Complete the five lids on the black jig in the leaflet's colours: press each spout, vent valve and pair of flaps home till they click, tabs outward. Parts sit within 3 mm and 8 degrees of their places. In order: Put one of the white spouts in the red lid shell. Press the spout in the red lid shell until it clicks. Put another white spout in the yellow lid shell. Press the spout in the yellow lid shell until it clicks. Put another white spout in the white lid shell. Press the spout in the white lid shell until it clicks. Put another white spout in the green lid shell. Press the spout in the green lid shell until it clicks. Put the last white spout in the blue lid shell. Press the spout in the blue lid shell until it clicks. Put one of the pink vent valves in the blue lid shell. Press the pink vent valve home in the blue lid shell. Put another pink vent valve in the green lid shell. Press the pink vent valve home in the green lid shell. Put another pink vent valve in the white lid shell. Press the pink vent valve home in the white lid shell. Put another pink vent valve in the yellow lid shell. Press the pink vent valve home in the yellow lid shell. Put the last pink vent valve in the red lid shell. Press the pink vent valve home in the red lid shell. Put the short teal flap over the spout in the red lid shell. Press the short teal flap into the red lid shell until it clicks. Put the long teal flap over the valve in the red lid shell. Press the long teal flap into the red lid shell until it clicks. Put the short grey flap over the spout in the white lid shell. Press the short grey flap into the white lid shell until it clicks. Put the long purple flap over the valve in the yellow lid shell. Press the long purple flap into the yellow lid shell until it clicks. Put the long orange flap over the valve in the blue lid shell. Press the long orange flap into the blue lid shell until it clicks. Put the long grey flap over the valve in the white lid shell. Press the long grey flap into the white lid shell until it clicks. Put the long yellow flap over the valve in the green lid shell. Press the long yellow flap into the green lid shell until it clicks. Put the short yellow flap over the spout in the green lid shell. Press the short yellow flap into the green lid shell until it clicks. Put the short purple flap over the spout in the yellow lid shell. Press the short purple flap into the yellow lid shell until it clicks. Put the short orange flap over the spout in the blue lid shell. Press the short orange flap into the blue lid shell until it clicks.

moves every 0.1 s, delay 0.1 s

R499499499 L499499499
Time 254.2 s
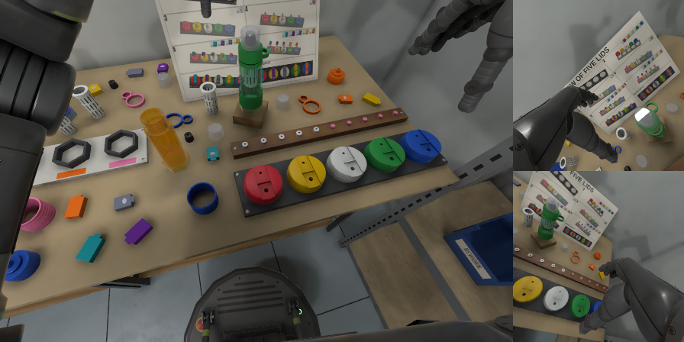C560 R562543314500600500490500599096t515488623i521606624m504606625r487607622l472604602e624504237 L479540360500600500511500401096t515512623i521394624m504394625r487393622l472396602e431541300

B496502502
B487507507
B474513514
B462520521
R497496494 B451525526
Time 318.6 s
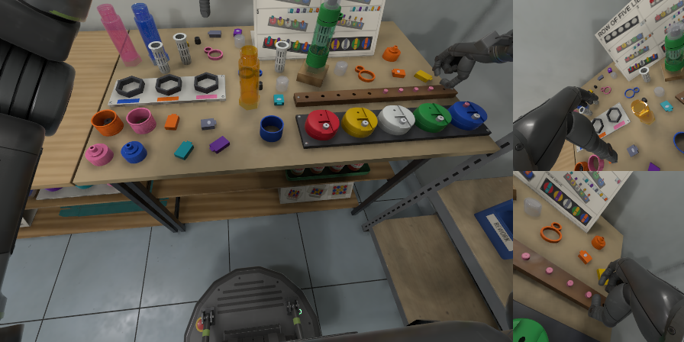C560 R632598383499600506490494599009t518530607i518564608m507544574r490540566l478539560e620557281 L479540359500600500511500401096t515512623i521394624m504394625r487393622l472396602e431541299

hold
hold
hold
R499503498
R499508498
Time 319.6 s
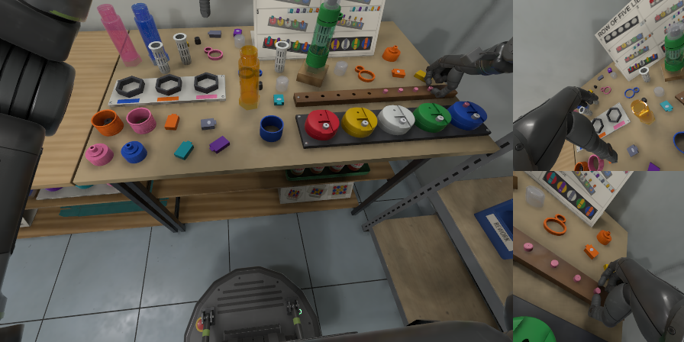C560 R632605383499600505490495599009t518530607i518564608m507544574r490540566l478539560e620560280 L479540359500600500511500401096t515512623i521394624m504394625r487393622l472396602e431541300

hold
hold
R499500499t500501500i501497500
Rt500504500i501495500
Ri501495500
Ri500495500
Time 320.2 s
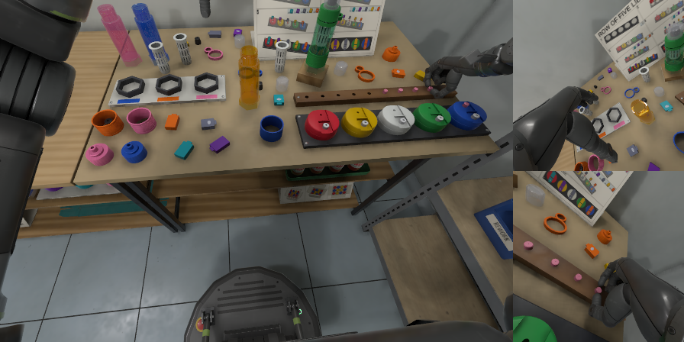C560 R632606383499600505490495599005t518533606i518560608m507544574r490540566l478539560e620560281 L479540359500600500511500401096t515512623i521394624m504394625r487393622l472396602e431541300

Rt500502501i500495500
Rt500498500i500499499
Rt500500499i500498498m500500498r500500499l501500498
Rt500502498i500497498m500500497r500500497
Rt500503499m500500497l501500497
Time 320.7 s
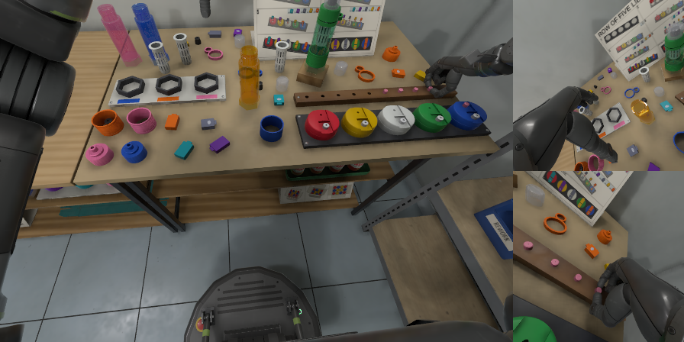C560 R632606383499600505490495599003t518533605i518558607m507544573r490540565l479539559e620560281 L479540359500600500511500401096t515512623i521394624m504394625r487393622l472396602e431541300

R499499499m500500497r500500497
Ri500496499m500500497r500500497l500500497
Ri501496499m500500497
Rm500500497r500500497l500501498
hold
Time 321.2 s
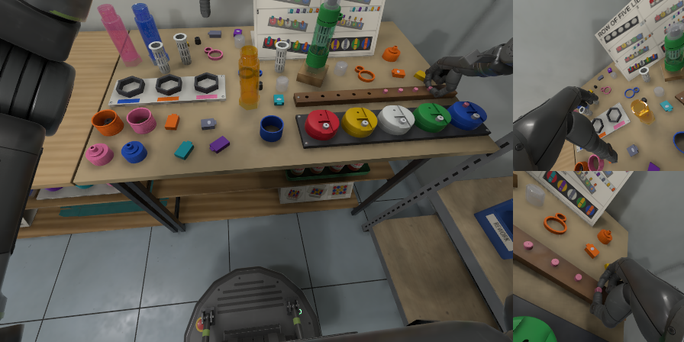C560 R632606383499600505490494599001t518534605i519557608m507544568r490540561l479539555e620560281 L479540359500600500511500401096t515512623i521394624m504394625r487393622l472396602e431541300

R499496499m500500497r499501498l500501498
R499489499e500494501
R499479499e500490501
R499468498t500503499m500501499r500501499l500501499e500488501
R494467489e507490491
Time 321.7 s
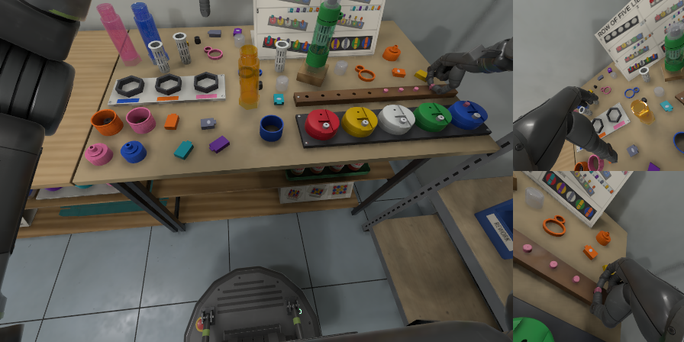C560 R632601383499600505490495599001t518534606i519557608m507544565r490541558l478540553e620557280 L479540359500600500511500401096t515512623i521394624m504394625r487393622l472396602e431541299

R486476475e518493473
R479486462e525495460
R476494455e525494455
R476498458
R479499464
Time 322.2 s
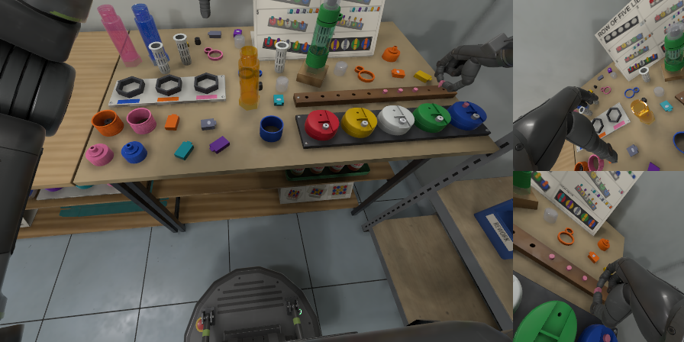C560 R623592366500600506490494599002t517534606i519557608m507545564r490542557l478541552e631553262 L479539359500600500511500401096t515512623i521394624m504394625r487393622l472396602e431541300

R483501473
R490504483
R495505491
R498502496500499500500
hold
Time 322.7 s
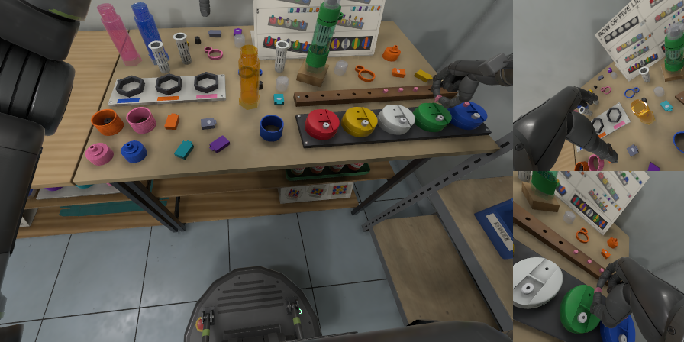C560 R619594358499600506490494599002t517534606i519557608m507545564r490542557l478541552e634552254 L479539359500600500511500401096t515512623i521394624m504394625r487393622l472396602e431541300

hold
hold
R500505499
R500511500
R500513500
R499508500
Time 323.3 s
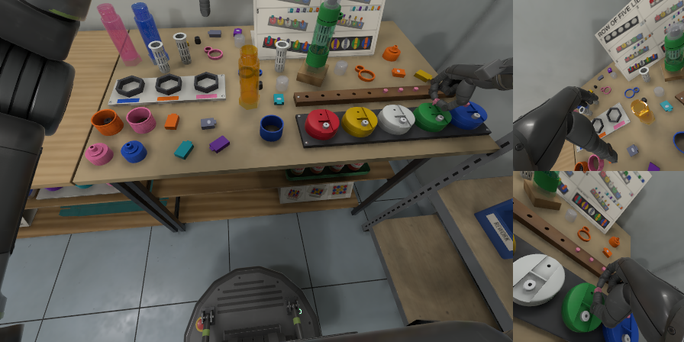C560 R619597358499600505489494599002t517534606i519557608m507545564r490542557l478541552e634552255 L479539359500600500511500401096t515512623i521394624m504394625r487393622l472396602e431541300

R499504499
hold
hold
hold
Rt500501500i500498499
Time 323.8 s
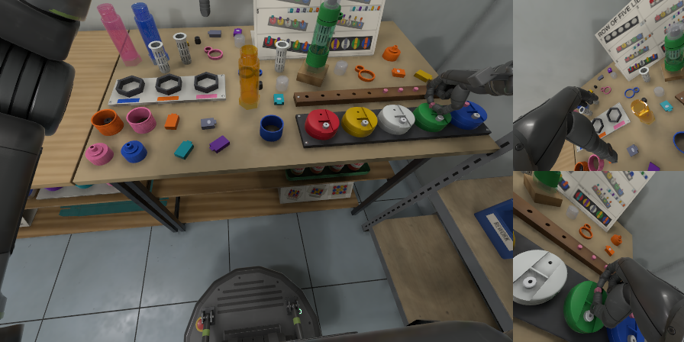C560 R619599359499600505489495599002t517534606i519557608m507545564r490542557l478541552e634553255 L479539359500600500511500401096t515512623i521394624m504394625r487393622l472396602e431541300

Rt500501500i500499500
Rt500499500i500501500
Rt500498500i500502500
Rt500497500i500502499
Rt500496500i500503499
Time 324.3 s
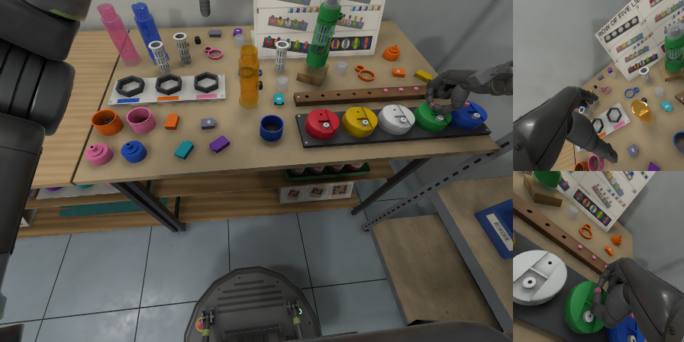C560 R619599359499600505489494599004t517533606i519559608m507545564r490542557l478541552e634553255 L479539359500600500511500401096t515512623i521394624m504394625r487393622l472396602e431541300

Rt500494502i500504500
Rt500494501i500503500
Rt500494501
Rt500494501
R500497497t500494501
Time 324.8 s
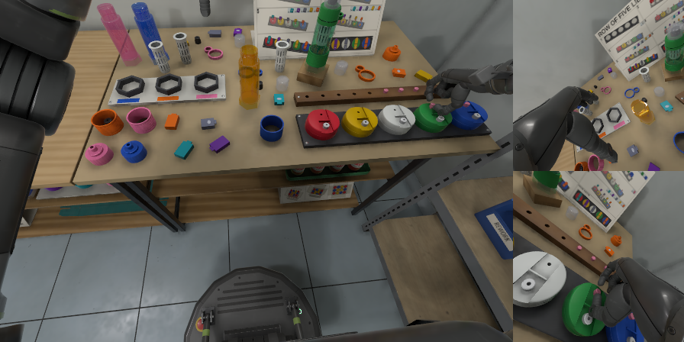C560 R619599359499600506489494599009t517530605i519563608m507545564r490542557l478541552e634552255 L479540359500600500511500401096t515512623i521394624m504394625r487393622l472396602e431541300

R500491497t500494501
R499488501
R498490506t500502500i499501500m500499503r500500502l500500502
R497496508t500505499m500499505r500500504
R497500507m500499507r500499503l501497503
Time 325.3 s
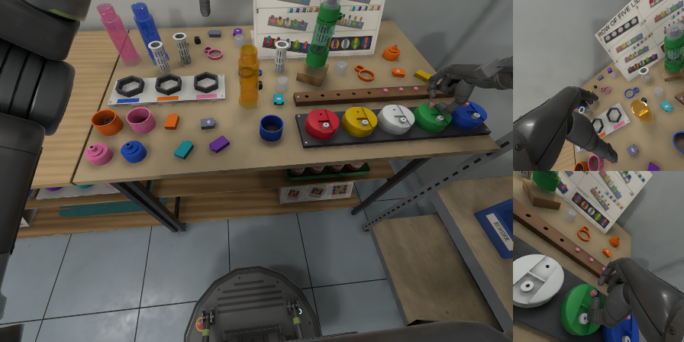C560 R619596360499600506489494599013t517526606i518564608m507544566r490542559l478541553e633553257 L479539359500600500511500401096t515512623i521394624m504394625r487393622l472396602e431541300

R498503504t500503500m500500506r500500502l501498503
R499506502r500500502l500500503
R500508500m500500502r500500502l500501503
R499508499r500500502l500500502
R499507498t500499501m499500501r500500502l501499502
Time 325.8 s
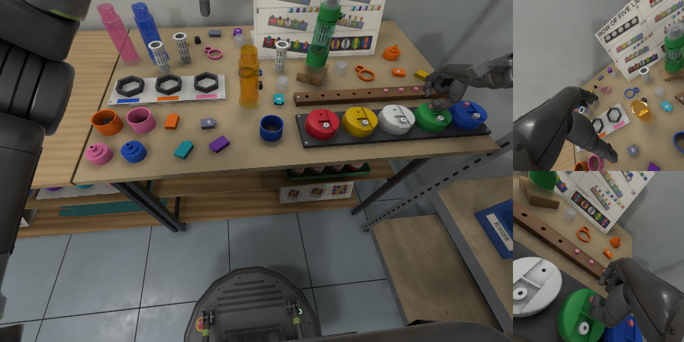C560 R618598362499600506489494599008t517531605i518564608m507544573r490541563l478540558e633554258 L479539359500600500511500401096t515512623i521394624m504394625r487393622l472396602e431541300

Rt501499502r500500502
Rt501498503m500500501
Rr500499501
R499506499t501497504r500499501
R499505499
R499498499t501496505
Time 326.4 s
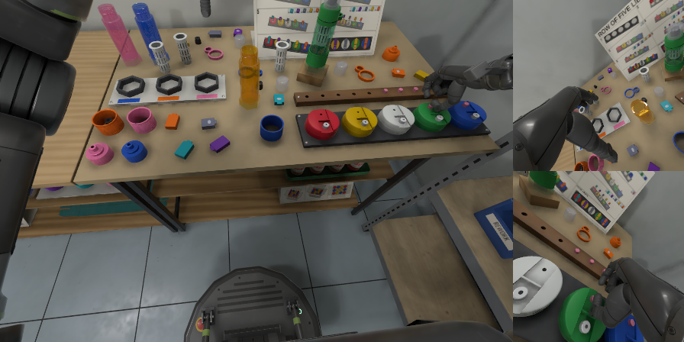C560 R618599363499600506489494599008t517531605i518564608m506543574r490540566l479539559e633554259 L479540360500600500511500401096t515512623i521394624m504394625r487393622l472396602e432541300

R500491502
R501488516t502496504
R503489533t501498501
R503493542t500501498
R503498541t499502497
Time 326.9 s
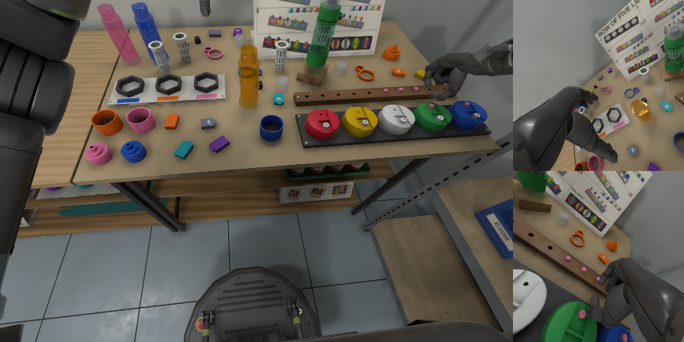C560 R619595373499600505489495599011t519528609i518564608m506543574r490540566l479539559e628556269 L479539359500600500511500401096t515512623i521394624m504394625r487393622l472396602e431541300

R502503530501501499500
R501507516e489501516
R501505504
hold
hold
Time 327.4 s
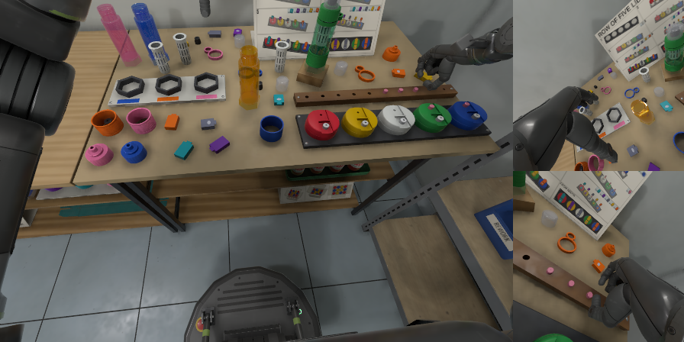C560 R620598382499600506490494599010t518529606i518564608m506543574r490540566l479539559e623557277 L479540359500600500511500401096t515512623i521394624m504394625r487393622l472396602e431541300

hold
R499504500
R499508499
R499513499
R499514499
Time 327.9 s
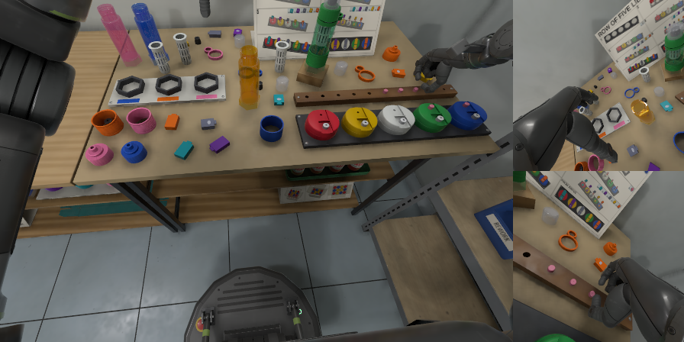C560 R620601382500600506490494599010t518529606i518564608m506543574r490540566l479539559e623558277 L479540359500600500511500401096t515512623i521394624m504394625r487393622l472396602e431541300

R498513499
R499509499
R499504499
hold
hold
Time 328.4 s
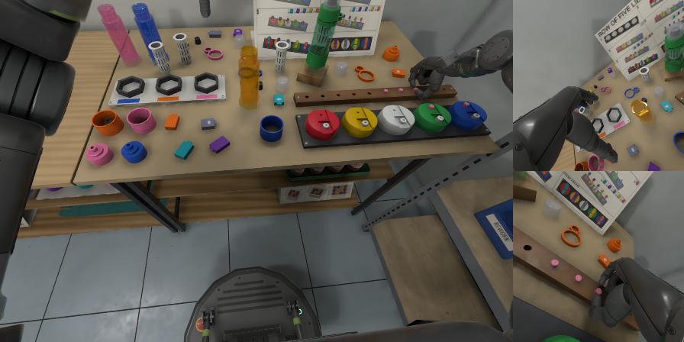C560 R620606382500600506490494599009t517530606i518564608m506543574r490540566l479539559e623560278 L479540359500600500511500401096t515512623i521394624m504394625r487393622l472396602e431541300

Rt500502501i500497500
Rt500504501i500495500
Ri501495500
Rt500503500i501495500
Rt500502500i501495500
Rt500499500i500495500
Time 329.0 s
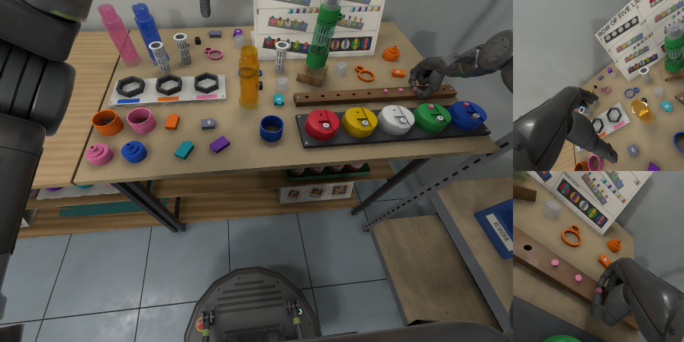C560 R620606382500600506490494599002t517533606i519558608m506543574r490540566l479539559e623560278 L479540359500600500511500401096t515512623i521394624m504394625r487393622l472396602e431541300

Ri500499499m500500499
Rt501502499i501498498m500500497r500500497l500500498
hold
Rt500504499i500497499m500500497r500500497l501500497
Ri500496499m500500497r500500497
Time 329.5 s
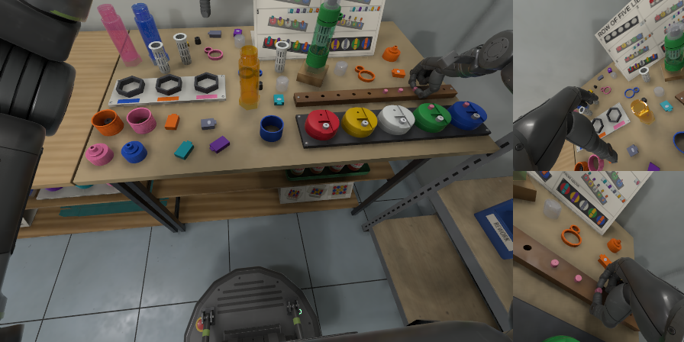C560 R620606382500600506490494599001t518534605i519557607m507543571r490540563l479539557e623560277 L479540359500600500511500401096t515512623i521394624m504394625r487393622l472396602e431541300

Rm500500497l501501497
Rm500500497r500500497
Rm500500497l500500498
R500496498m500500497r500501498l500501498
R500488498
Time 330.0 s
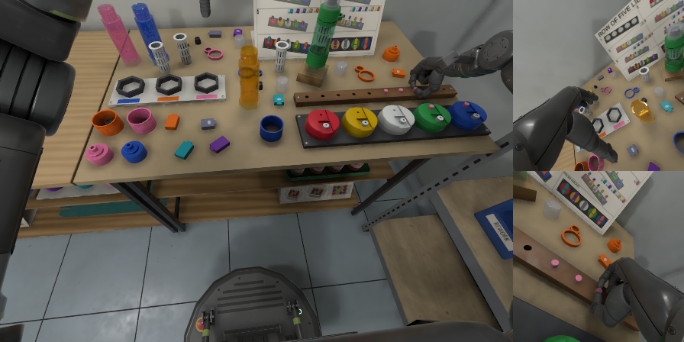C560 R620606382500600506490494599001t517534606i519557608m507544566r490540559l479540553e623559277 L479540359500600500511500401096t515512623i521394624m504394625r487393622l472396602e431541300

R498475497t501502499m500501498l500501499
R494463495t500501499i500497498m500501500r499501500
R485464486m500500502l500500501
R471479472r500500501
R461493461m500500502l500500502
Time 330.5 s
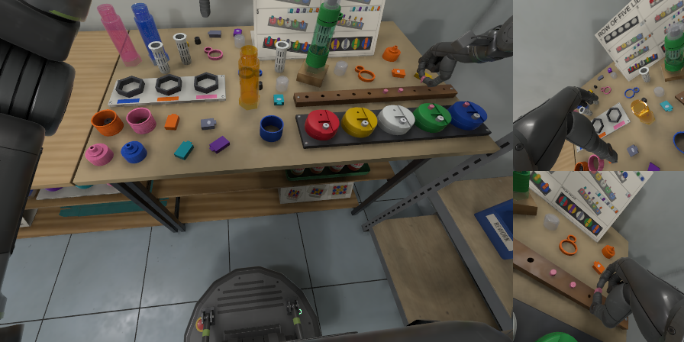C560 R617593378500600506490494599001t518534606i518557608m507544566r490541559l479541553e626555272 L479540359500600500511500401096t515512623i521394624m504394625r487393622l472396602e431541300

R456499457500499501500
R459499460
R462499464
R470501472t501502499l501500499
R480504482i501496498m500500499r500501499
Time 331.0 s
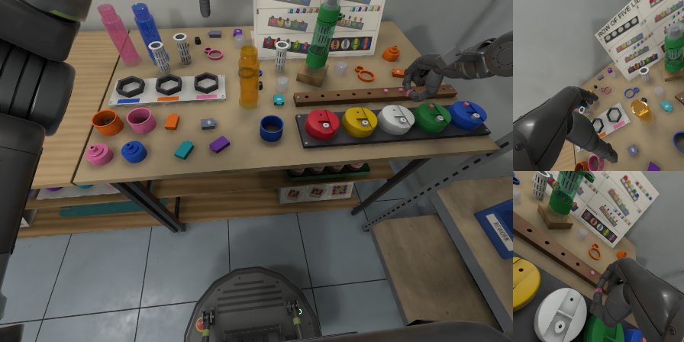C560 R597593360499600507489493599001t518534606i518557608m507544567r490541559l478541555e632554260 L479540359500600500511500401096t515512623i521394624m504394625r487393622l472396602e431541300

R491505491t500503499m500500498l500500498
R496503496t500502499
Rt499501499i500498499
Rm500500501r500500501l500500501
Rm500500502
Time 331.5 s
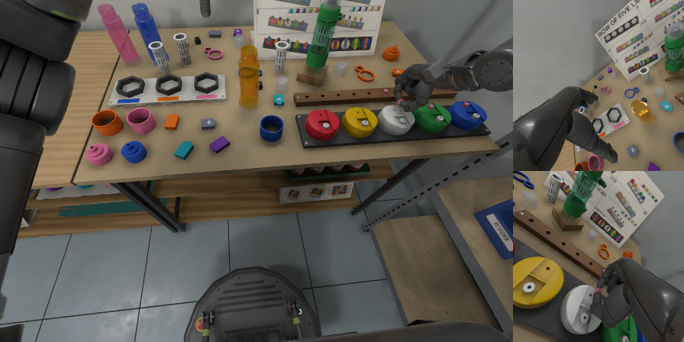C560 R593595356499600506489494599001t518534606i518557608m507544565r490542559l478541553e633554259 L479540359500600500511500401096t515512623i521394624m504394625r487393622l472396602e431541300

R499499499l501500502
R499504499
R499510499
R500511499
R500509499
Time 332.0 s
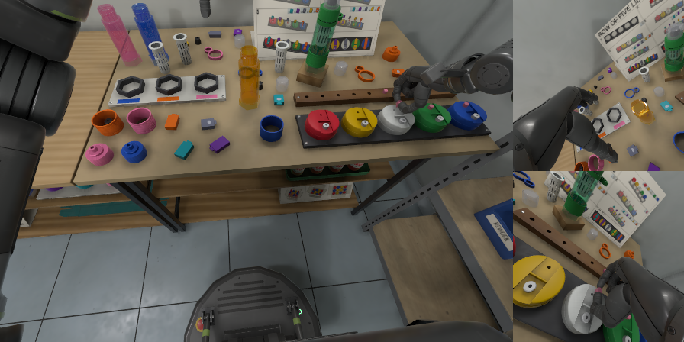C560 R593598356499600506489494599002t517534606i518557608m507544567r490542560l479541555e633554259 L479540359500600500511500401096t515512623i521394624m504394625r487393622l472396602e431541300

hold
R499501499
hold
hold
Ri500498499
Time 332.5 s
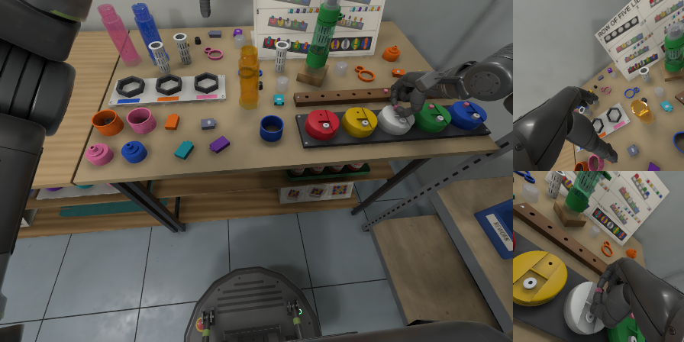C560 R594599356499600506489494599001t517534606i518557608m507544567r490542560l479541555e633555259 L479540359500600500511500401096t515512623i521394624m504394625r487393622l472396602e431541300

Rt500500501i500499500
Rt500499500i500501500
Rt500498500i500502500
Rt500497500i500503499
Rt500496501i500503500
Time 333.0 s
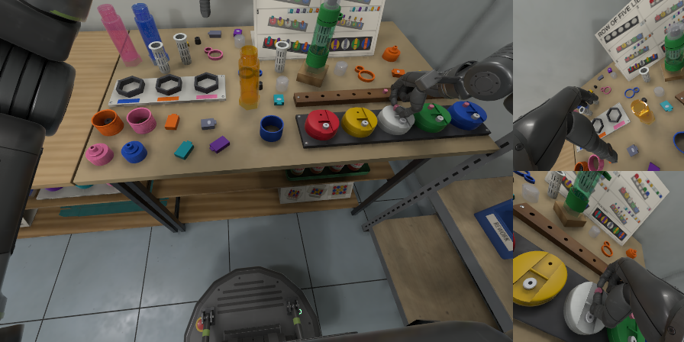C560 R594599356499600506489494599004t517533606i518559608m507544567r490542560l479541555e633555259 L479540359500600500511500401096t515512623i521394624m504394625r487393622l472396602e431541300

Rt500495500i499503500
Rt500494501
Rt500494501
Rt500495501
R499497498
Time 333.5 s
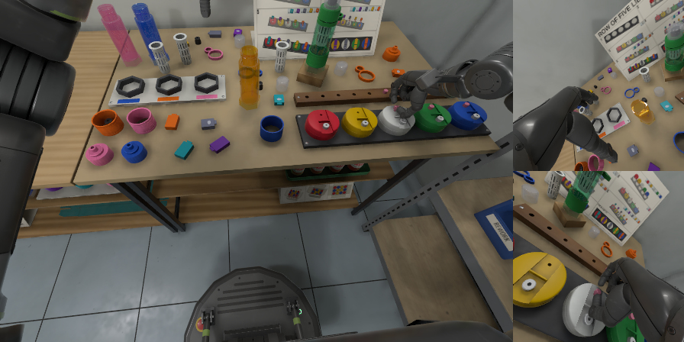C560 R594599356499600506489494599010t517528606i518562608m507544567r490542560l479541555e633555259 L479540359500600500511500401096t515512623i521394624m504394625r487393622l472396602e431541300

R499491498
R499488501e499495503
R499490505500500499500t500502500i500502500m500500502r500500502l500500501
R499495508t500504500m500499504r500498503l500500502
R498500507m500499505r500498503
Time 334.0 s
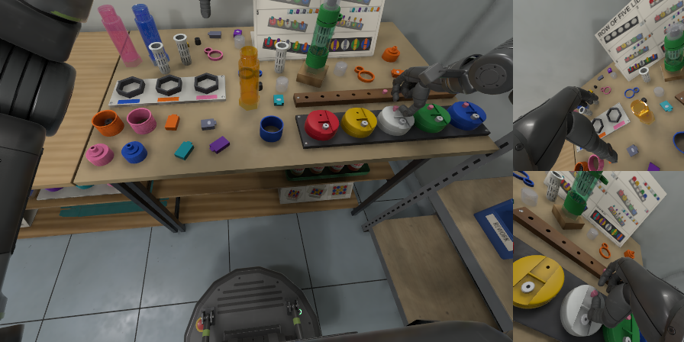C560 R593596358499600506489494599012t517527606i518564608m507544568r490542561l479541555e632554261 L479540360500600500511500401096t515512623i521394624m504394625r487393622l472396602e431541300

R499503505m500500504r500499503l500500502
R499506502
R500508499m500500502r500500502l500500502
R500509498r500500502l500499501
R499507499
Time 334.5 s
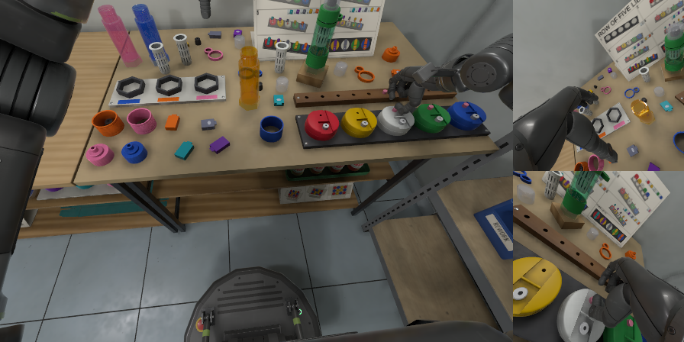C560 R593599360500600506489494599008t517531605i518564608m507543574r490540565l479540558e631555262 L479540360500600500511500401096t515512623i521394624m504394625r487393622l472396602e431541300

R499506499t500499502l500499501
Rt501498503
hold
Rt501497504
Rt501497504
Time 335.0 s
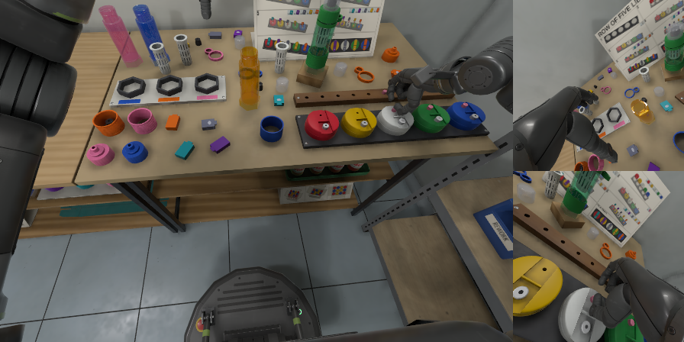C560 R594599360500600506489494599008t517531605i518564608m507543574r490540566l478539559e631555263 L479540360500600500511500401096t515512623i521394624m504394625r487393622l472396602e432541300

R500499499t501496504
R501492501
R507489510t501496504
R515488520
R523491531t500501499
R527495538t500502498
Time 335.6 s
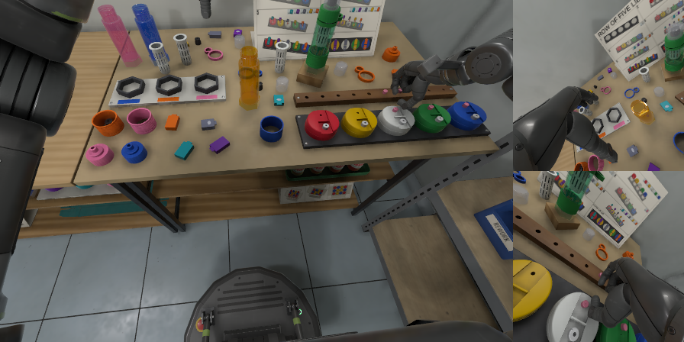C560 R598596365500600505489495599012t518527609i518564608m507543574r490540566l478539559e629555267 L479540360500600500511500401096t515512623i521394624m504394625r487393622l472396602e431541300

R526499536
R521500530
R514504519
R507507509t499501499
hold
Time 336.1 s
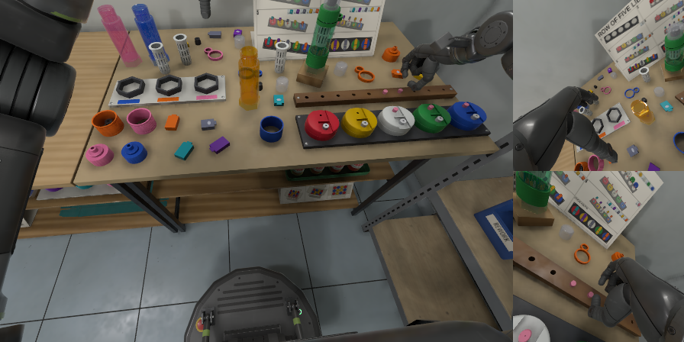C560 R608597380499600505489495599010t518529607i518565608m507543574r490540566l478539559e623558277 L479540359500600500511500401096t515512623i521394624m504394625r487393622l472396602e431541300

R500501500
hold
hold
hold
R498503498
R498508498
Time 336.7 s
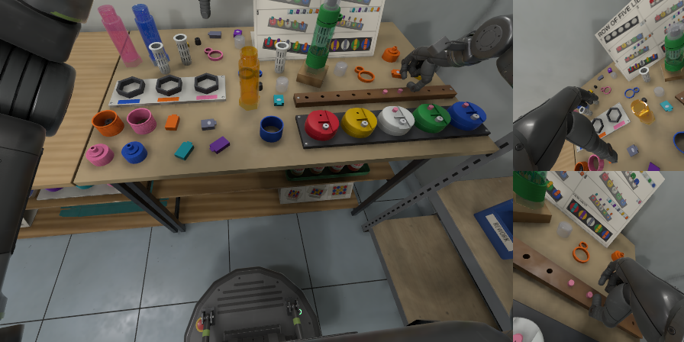C560 R609598381500600506489494599009t517530606i518565608m507543574r490540566l478539559e623558277 L479540359500600500511500401096t515512623i521394624m504394625r487393622l472396602e431541300

R499513498
R499514499
R499513499
R499509499e500499500
R499504499e500499501
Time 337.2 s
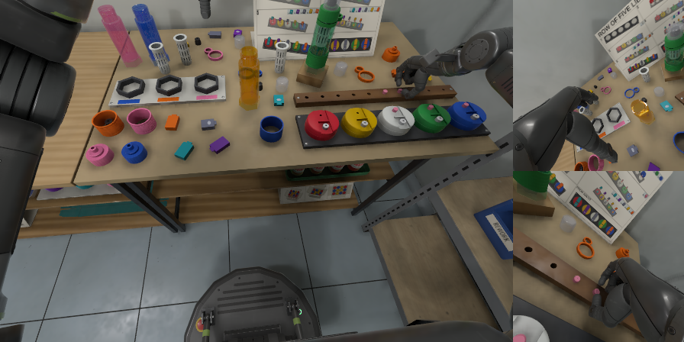C560 R609605381500600506489494599009t517530606i518565608m507543574r490540566l478539559e623560277 L479540359500600500511500401096t515512623i521394624m504394625r487393622l472396602e431541300

R499500499501501500500
Rt500499501
R500500499500500500500t501502501i500497500
Rt501504501i501495500
Ri501495500
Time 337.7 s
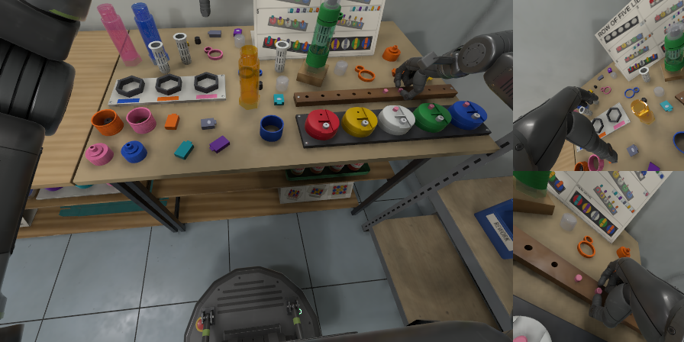C560 R609606381499600506490494599007t517531606i518563608m507543574r490540566l478539559e623559276 L479539359500600500511500401096t515512623i521394624m504394625r487393622l472396602e431541300

R499500499t500503500i500495500
Ri500495500
Rt500498500i500499499
Rt500500499i500498498m500500499r500500499l501500499
Rt501502499i501497498m500500497r500500497l501500497
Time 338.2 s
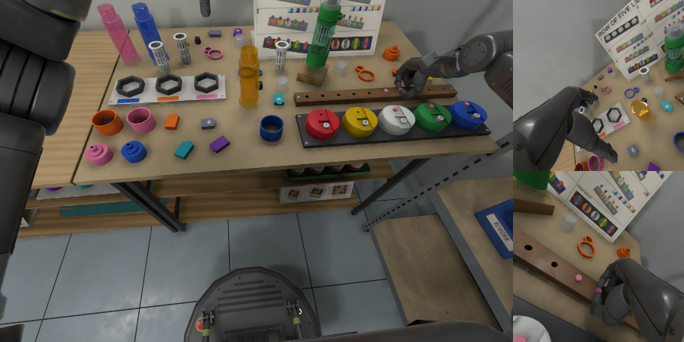C560 R609606381499600506490494599002t517533606i518558608m507543574r490540566l478539559e623559276 L479540359500600500511500401096t515512623i521394624m504394625r487393622l472396602e431541300

hold
Rt501503499i501496499m500500497r500500497l500500497
Rm500500497r500500497l500500498
Rm500500497l500500498
Rm500500497r499500497l500501498
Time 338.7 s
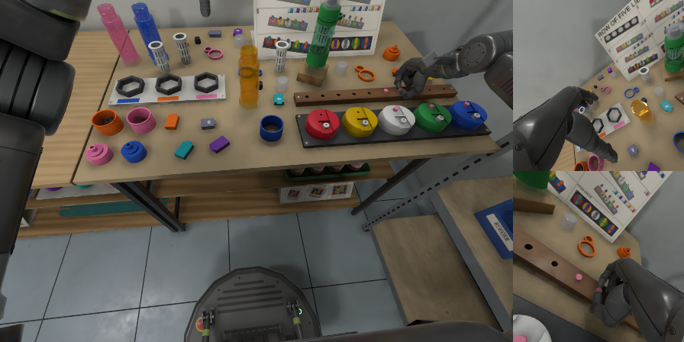C560 R609606380499600506490494599001t518534605i519557608m507543570r491540561l479539555e623559276 L479539359500600500511500401096t515512623i521394624m504394625r487393622l472396602e431541300

hold
R499495499m500500497r500501498l500501498
R499487499
R498475499m500501498r500501499
R495463496t500501500i500497499m500501500r500501500
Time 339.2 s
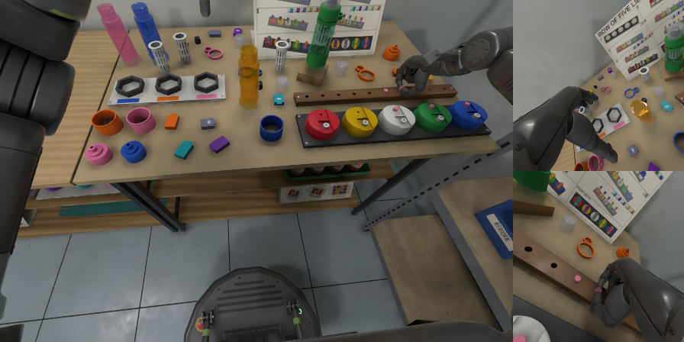C560 R608602380499600506490494599001t518534606i519557608m507544565r490541558l478541552e623558276 L479540359500600500511500401096t515512623i521394624m504394625r487393622l472396602e431541299

R484465488m500500501l500500501
R467478477m500500502r500500501l500500502
R455493470
R450498466
R450499466r500500501e505497491
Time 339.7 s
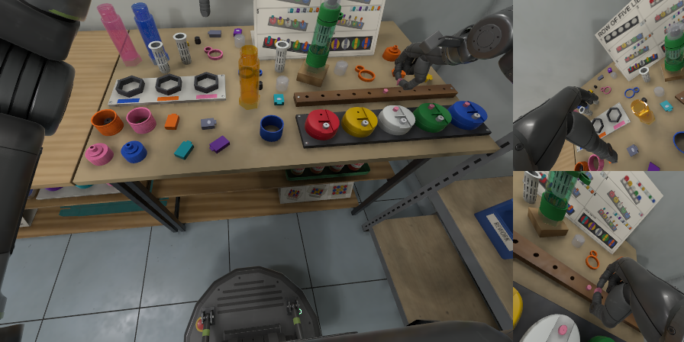C560 R592592370500600506490494599002t518534606i518557608m507544567r490541559l478541554e627555271 L479539359500600500511500401096t515512623i521394624m504394625r487393622l472396602e431541300

R451499466t500502498e502497496
R454498468t500504498i501495498r500501499l501500499e501498498
R458500471m500500499
R468501478m500500498r499501498
R478505486l500500499
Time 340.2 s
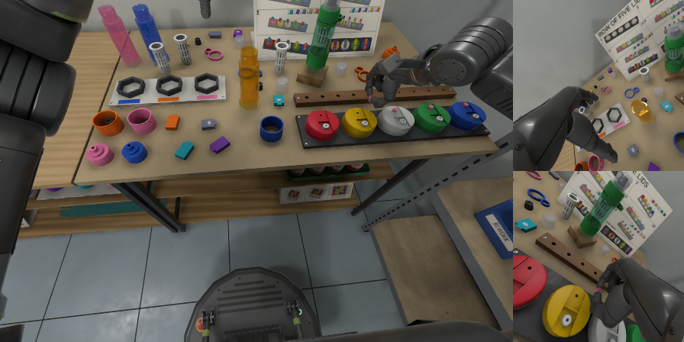C560 R571593355500600506490494599001t518534606i519557608m507544566r490542559l479541553e628555270 L479540360500600500511500401096t515512623i521394624m504394625r487393622l472396602e431541300

R490504493
R495502497500499501500
Rt500503499
Rt499502499i500497498m500500501
Rm500500502r500500501l500500501
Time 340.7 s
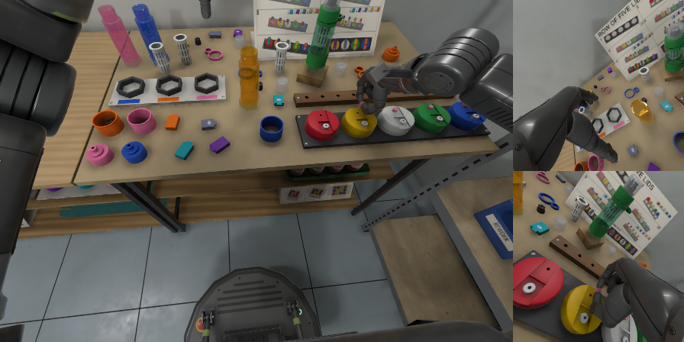C560 R569595354499600506489494599001t518534606i519557608m507544565r490542558l478541553e627556270 L479540360500600500511500401096t515512623i521394624m504394625r487393622l472396602e431541300

R500500499t500502499r500499502
R500505499l501500502
R501511499
R501512499
R500509499
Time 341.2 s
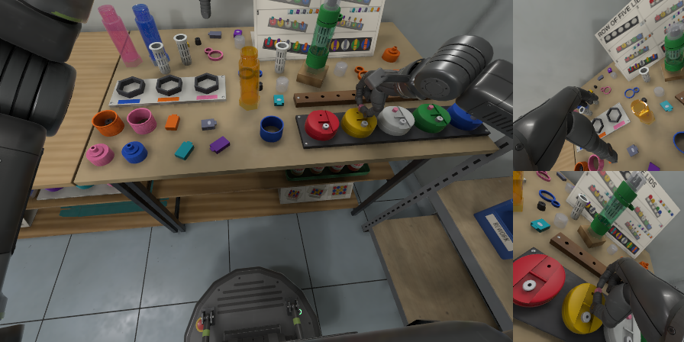C560 R569599354499600506489494599001t518534606i518557608m507544567r490541560l479541555e628557270 L479540360500600500511500401096t515512623i521394624m504394625r487393622l472396602e431541300

R499504499
hold
hold
Rm500500501
Ri501496499l500500499
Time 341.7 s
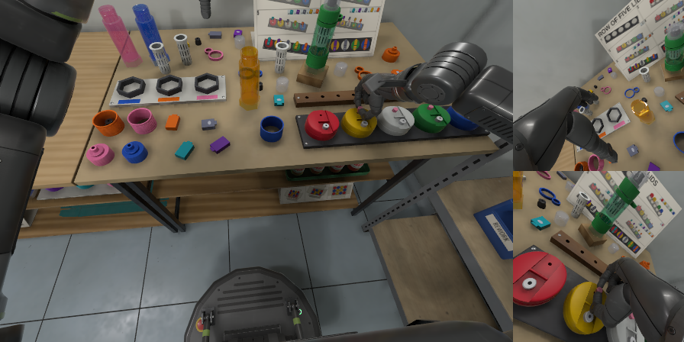C560 R569599354499600507489493599001t518534606i519557607m507544567r490541560l479541555e628557270 L479540360500600500511500401096t515512623i521394624m504394625r487393622l472396602e431541300

R500498499t500503499m500500499r500501499
R500493498r500501498l500500498
R500488499m500500498
R499486499t500504499i500495498
R498488499500500499500t500503499i500496498r500500499
